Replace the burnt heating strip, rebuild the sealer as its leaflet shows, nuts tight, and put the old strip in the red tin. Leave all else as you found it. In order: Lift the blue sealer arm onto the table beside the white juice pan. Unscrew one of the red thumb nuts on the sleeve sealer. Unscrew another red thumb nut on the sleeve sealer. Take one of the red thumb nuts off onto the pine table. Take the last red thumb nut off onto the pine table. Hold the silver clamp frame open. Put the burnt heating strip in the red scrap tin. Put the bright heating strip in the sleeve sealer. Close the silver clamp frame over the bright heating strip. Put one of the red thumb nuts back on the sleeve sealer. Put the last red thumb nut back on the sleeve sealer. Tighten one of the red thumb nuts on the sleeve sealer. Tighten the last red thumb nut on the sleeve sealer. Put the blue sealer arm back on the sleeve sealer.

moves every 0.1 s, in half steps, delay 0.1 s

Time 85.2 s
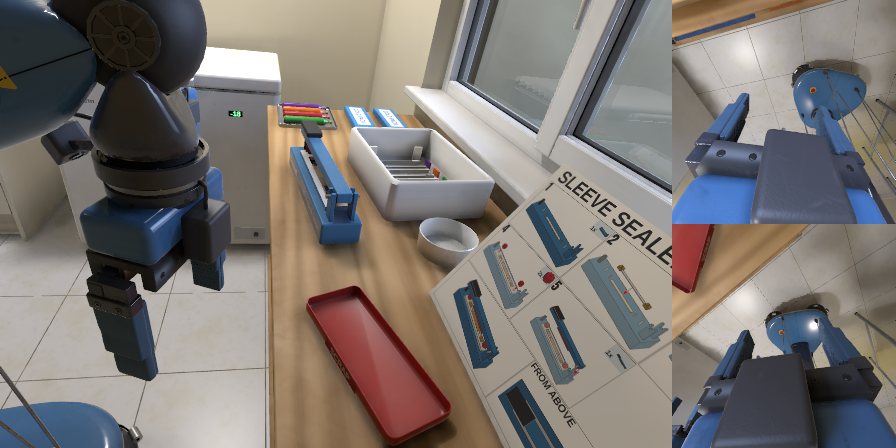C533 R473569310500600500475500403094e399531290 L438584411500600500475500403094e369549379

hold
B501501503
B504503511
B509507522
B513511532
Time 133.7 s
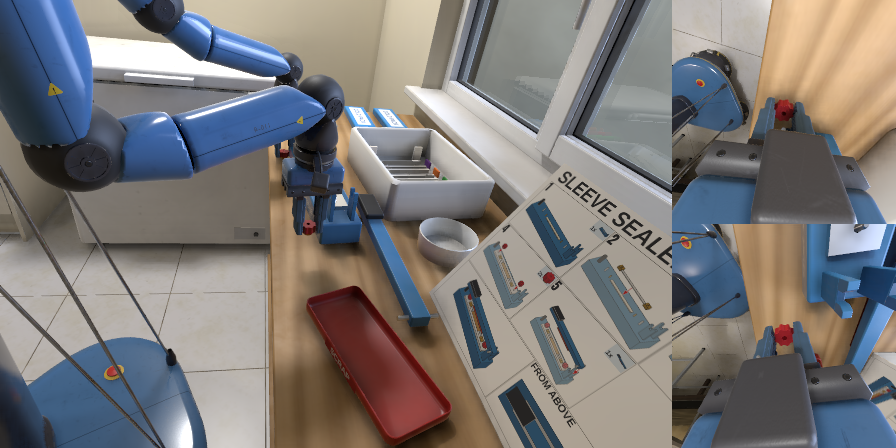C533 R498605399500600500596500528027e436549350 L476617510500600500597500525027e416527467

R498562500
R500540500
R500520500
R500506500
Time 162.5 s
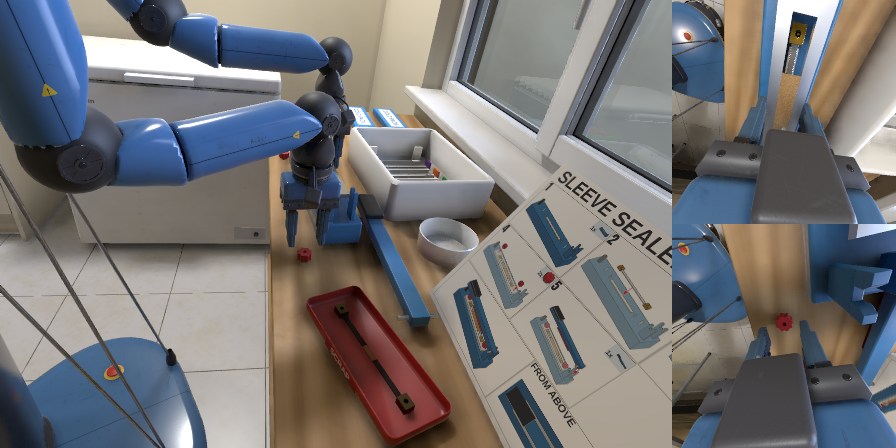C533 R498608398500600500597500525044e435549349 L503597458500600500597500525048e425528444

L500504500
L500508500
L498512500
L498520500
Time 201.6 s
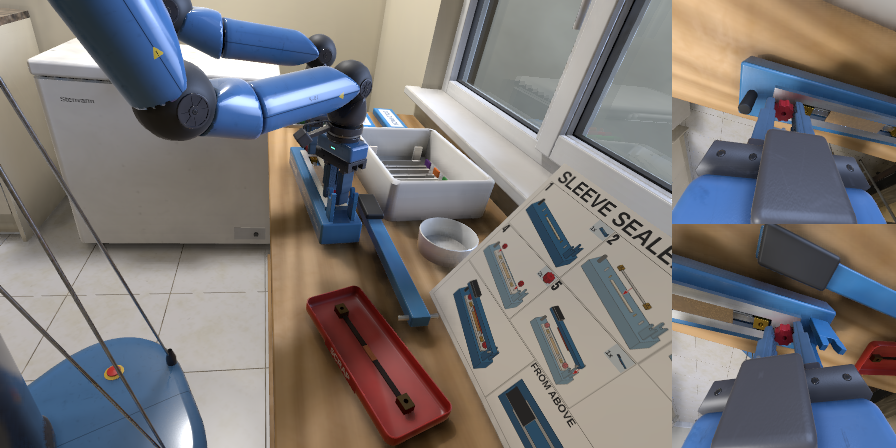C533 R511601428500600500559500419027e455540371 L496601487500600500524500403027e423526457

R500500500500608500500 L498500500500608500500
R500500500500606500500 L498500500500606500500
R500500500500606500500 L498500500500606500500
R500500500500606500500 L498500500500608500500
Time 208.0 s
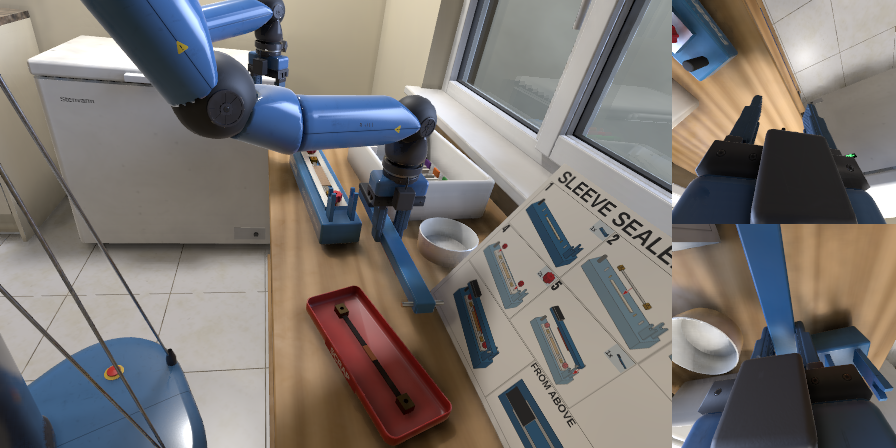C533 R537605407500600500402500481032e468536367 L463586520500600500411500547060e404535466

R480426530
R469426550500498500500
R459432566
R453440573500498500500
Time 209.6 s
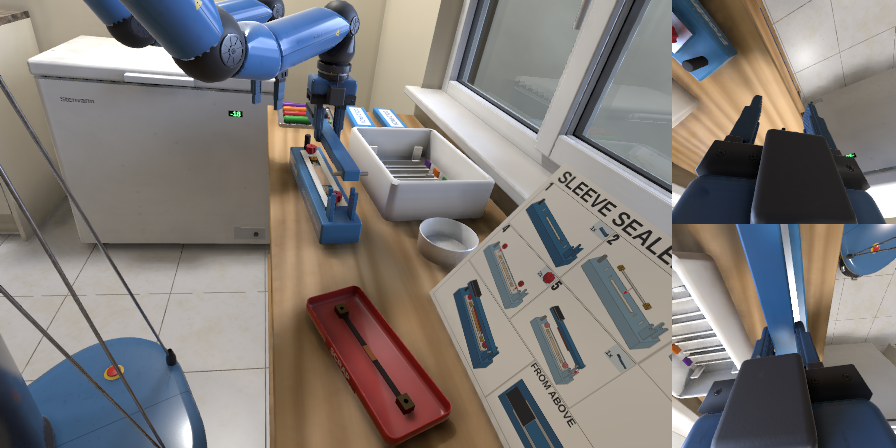C533 R503583461500600499403500475032e460527394 L463586520500600500411500547060e404535466

R497524503
R500512500
R500502498
hold
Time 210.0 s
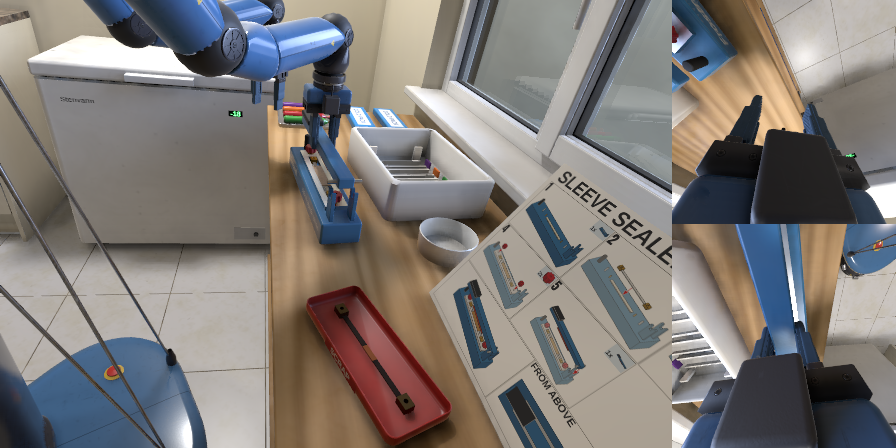C533 R502588463500600500403500475032e459526395 L463586520500600500411500547060e404535466

hold
R498498500
hold
hold
R499496498
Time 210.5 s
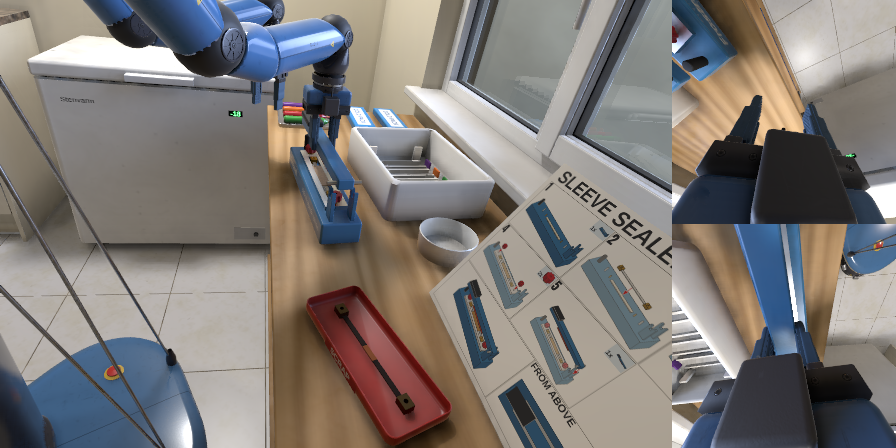C533 R502588463500600500403500475032e459526395 L463586520500600500411500547060e404535466

hold
hold
hold
R500512500
R500526500
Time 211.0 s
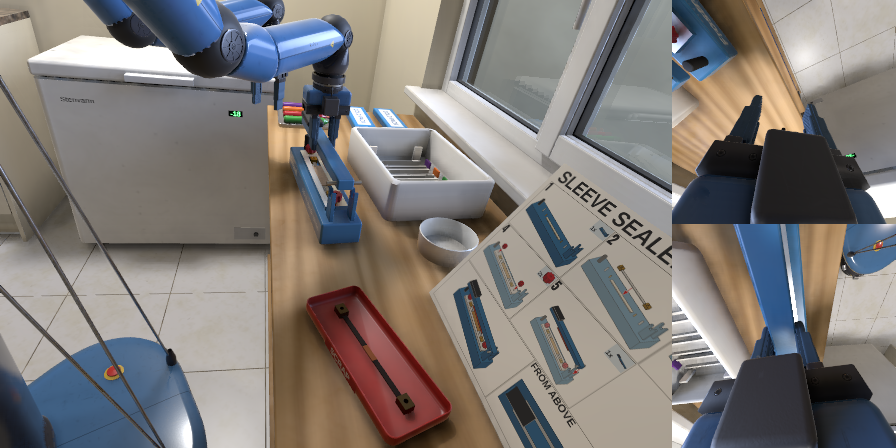C533 R502588462500600500403500475032e459526395 L463586520500600500411500547060e404535466

R498530500
R500526500
R500514500
hold
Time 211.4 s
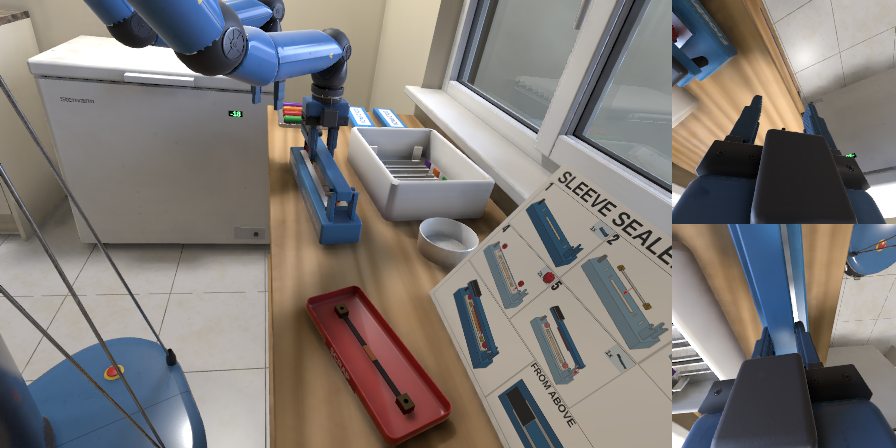C533 R502595462500600500403500475032e460525395 L463586520500600500411500547060e404535466

hold
hold
R498502500500500500518
hold
hold
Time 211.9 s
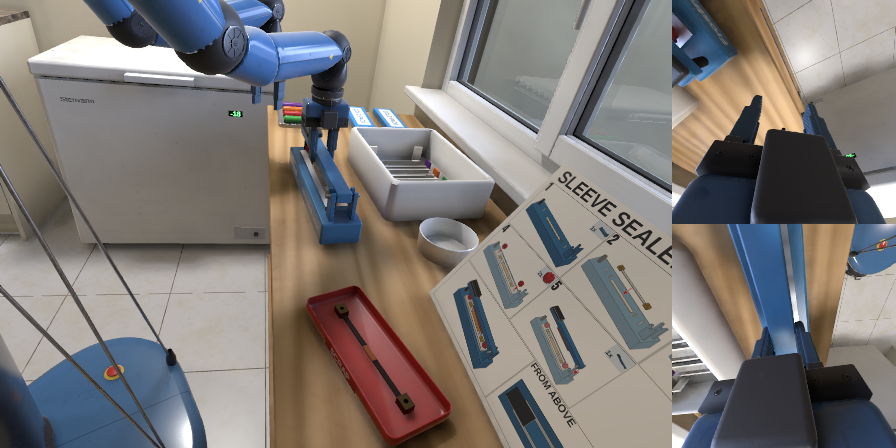C533 R502595462500600500403500475032e460525395 L463586520500600500411500547060e404535466

hold
R500502500
hold
R500486498
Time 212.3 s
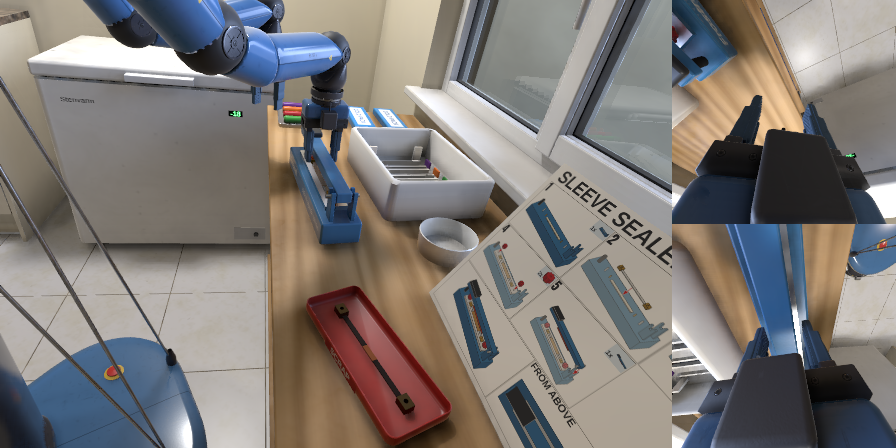C533 R502596462500600500403500475050e460525395 L463586520500600500411500547060e404535466

R500464498
R492452492500500500540
R478452480500500500540
R458464463500500500540
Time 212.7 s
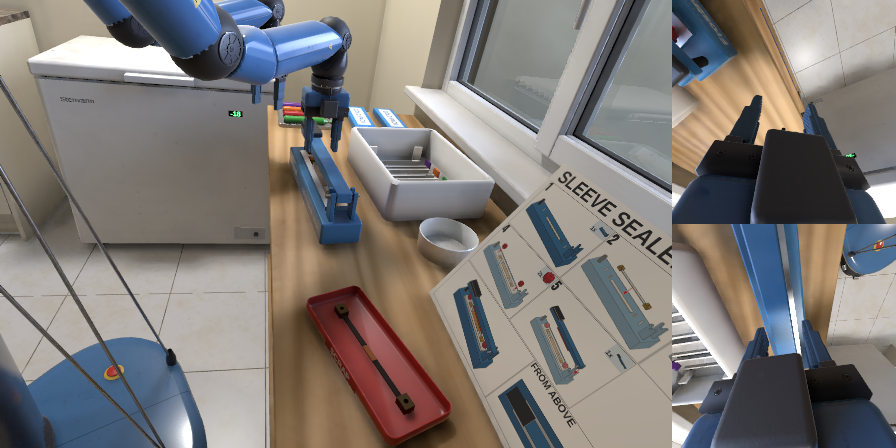C533 R501588461500600500403500475050e459527394 L463586520500600500411500547060e404535466

R438484444500500500540
R423498430
R418502424
R418502422
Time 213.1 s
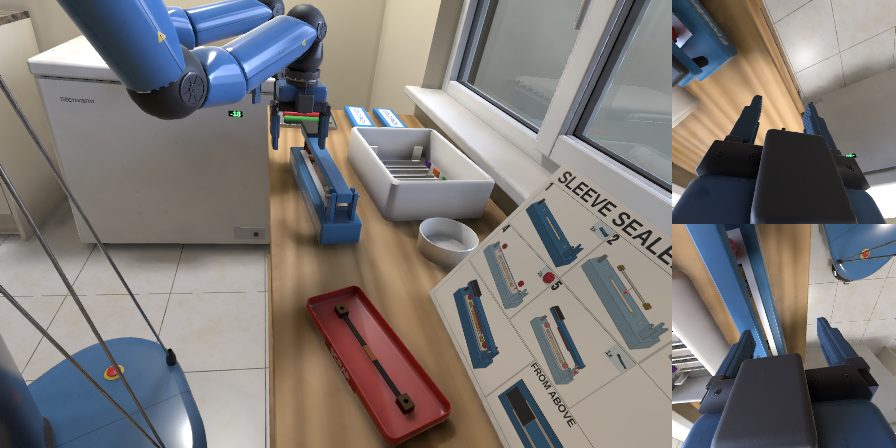C533 R487584449501600501403501475090e449538382 L463586520500600500411500547060e404535466

R420502425
R420502425
R420504425
R429512435
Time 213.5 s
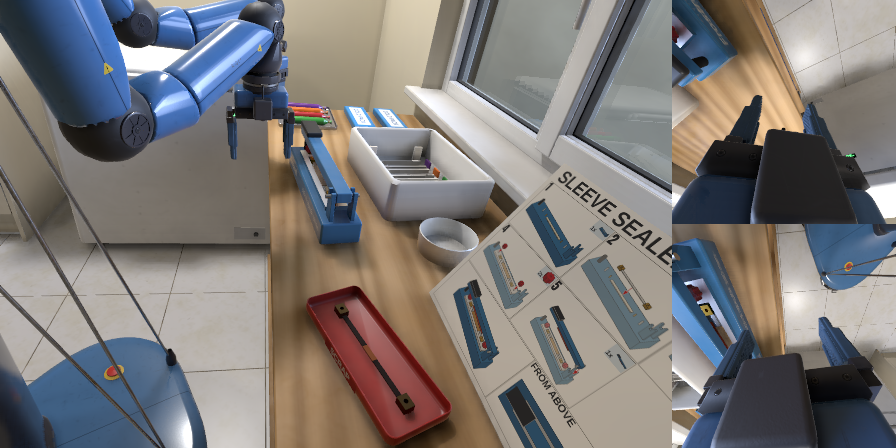C533 R470585432501600501403501475094e437546364 L463586520500600500411500547060e404535466

R446524450
R464524469
R485514486
hold
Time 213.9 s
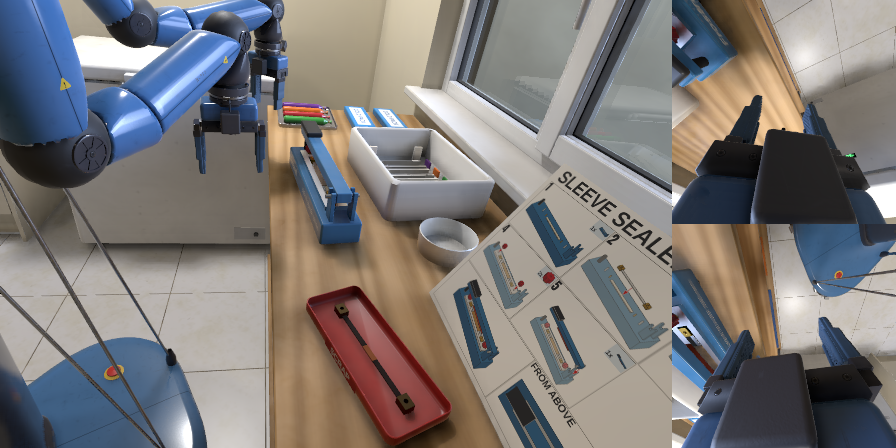C533 R459589423501600500403501475094e430549351 L462586520500600500411500547060e404535466

hold
hold
hold
hold
R500498500
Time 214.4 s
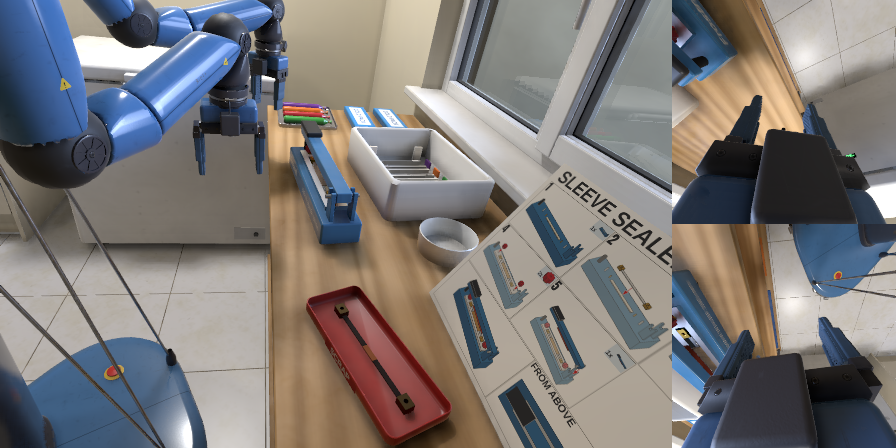C533 R459589423501600500403501475094e430549351 L463586520500600500411500547060e404535466

hold
hold
hold
hold
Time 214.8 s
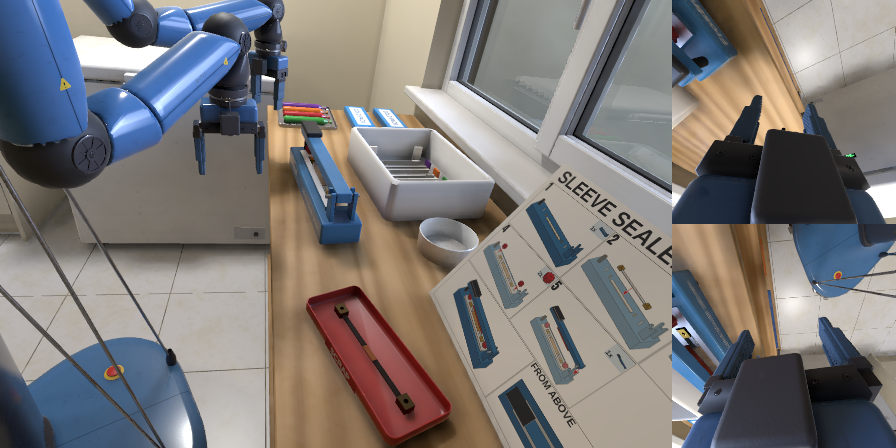C533 R459589423500600500403501475094e430549351 L463586520500600500411500547060e404535466

hold
hold
hold
hold
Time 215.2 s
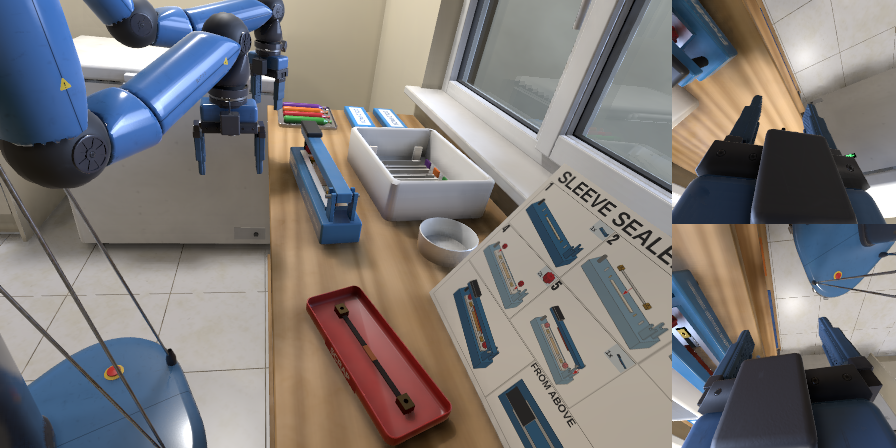C533 R459589423501600500403501475094e430549351 L463586520500600500411500547060e404535466

done
